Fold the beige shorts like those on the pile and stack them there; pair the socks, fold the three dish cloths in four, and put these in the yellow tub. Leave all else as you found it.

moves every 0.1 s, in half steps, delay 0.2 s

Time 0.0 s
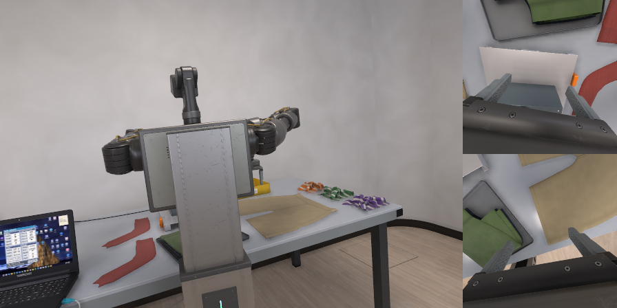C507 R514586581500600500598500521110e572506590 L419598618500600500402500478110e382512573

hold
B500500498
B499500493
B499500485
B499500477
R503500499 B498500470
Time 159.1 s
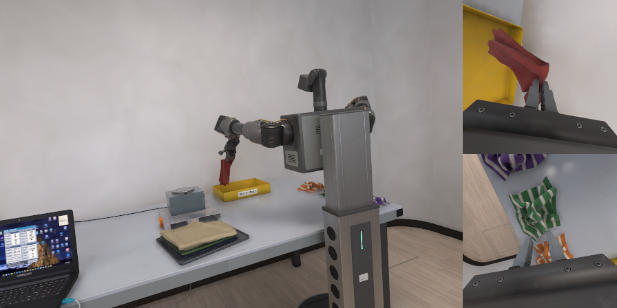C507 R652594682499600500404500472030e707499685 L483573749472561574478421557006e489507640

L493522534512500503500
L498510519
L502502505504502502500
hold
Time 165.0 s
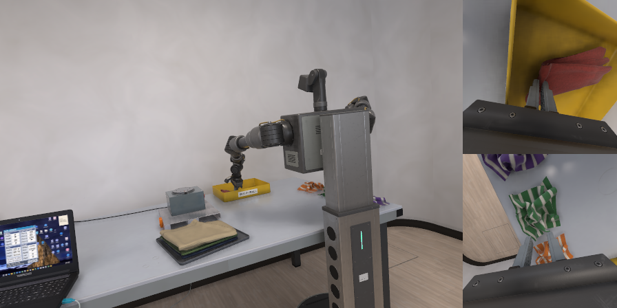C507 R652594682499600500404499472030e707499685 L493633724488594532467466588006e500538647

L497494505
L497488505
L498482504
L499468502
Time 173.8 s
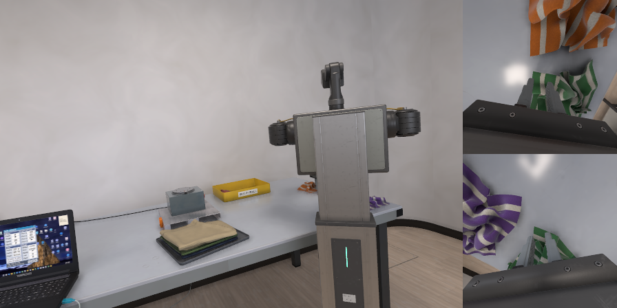C507 R647629651500600500405500533022e693532622 L634629689500600500598500521026e588527663

R502504501500538500500
R502506501500536500500
R502508501500536500500
R502510501500536500500
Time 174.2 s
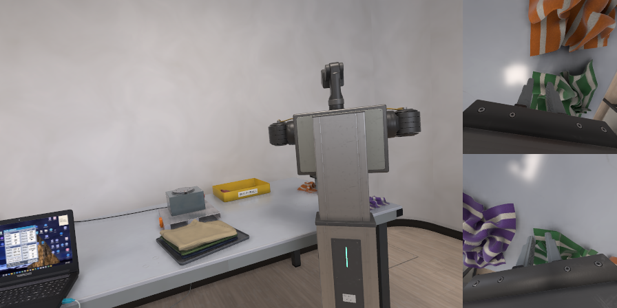C507 R647629651500600500416500554022e693534621 L634629689500600500598500521026e588527663

R501510503500536500500
R499508502500530500500
R500506500500520500500
R500502500500510500500
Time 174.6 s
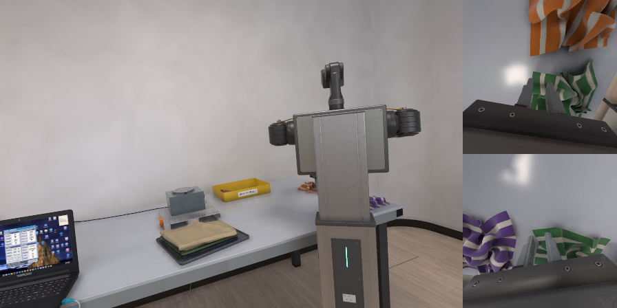C507 R647631651500600500432500573022e693537621 L634629689500600500598500521026e588527663

hold
hold
hold
R500506500 L500508500
R500516500 L500524500500498500500
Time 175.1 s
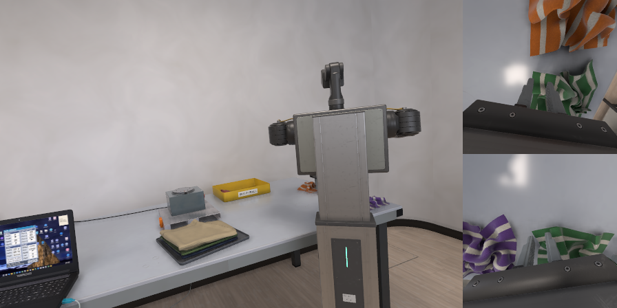C507 R647632651500600500437500578022e693538621 L634629689500600500598500521026e588527663

R500524500 L501538498
R502526501 L501542498500496500500
R502522501 L501534498
R500514500 L500520500
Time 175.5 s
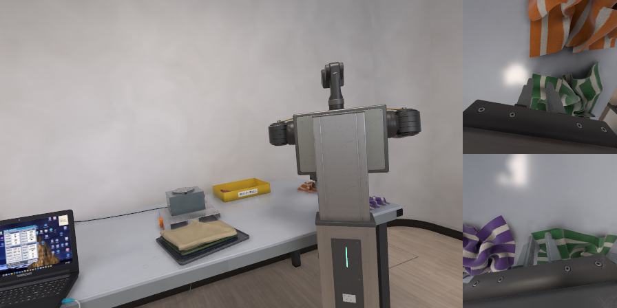C507 R648636651500600500437500577022e692541620 L634635688500600500597500523026e589532662

R500508500 L500510500
R500506500 L500506500
R500506500 L500506500
L500506500
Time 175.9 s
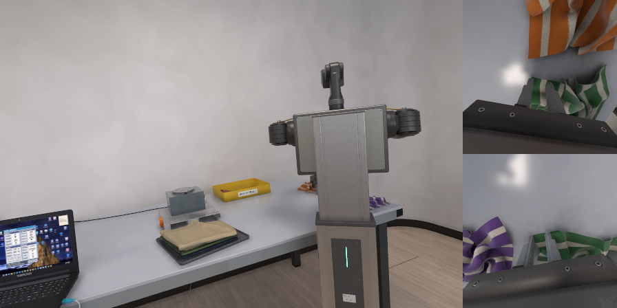C507 R648638651500600500437500578022e692542620 L634638689500600500597500523026e590534661

R500504500
R500506500 L500506500
hold
hold
hold
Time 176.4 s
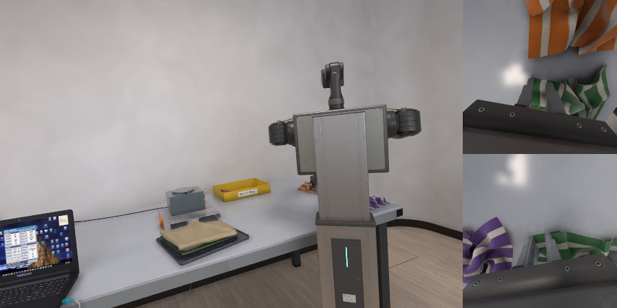C507 R648638651500600500437500578022e692543620 L634638688500600500597500524026e590535661

hold
R500506500500500500490 L500508500500500500490
R500504500500500500490 L500506500498500499490
R500506500500500500490 L500506500498500499490
R500506500498500499494 L498506499499500502492
R500504500498500499494 L498506499499500502492
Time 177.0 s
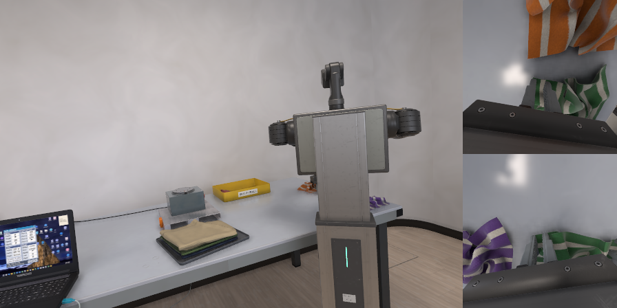C507 R647638651500600501437500578012e692543620 L634638689501600500597499524016e590535661

L500506500500500500492
R502506501499500502495
hold
L500508500499500502495
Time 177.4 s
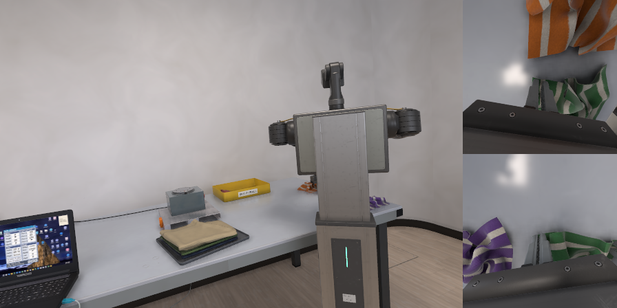C507 R647638651500600500437500578000e692543620 L634638688500600500597500524005e590535661

hold
L498506499
hold
hold
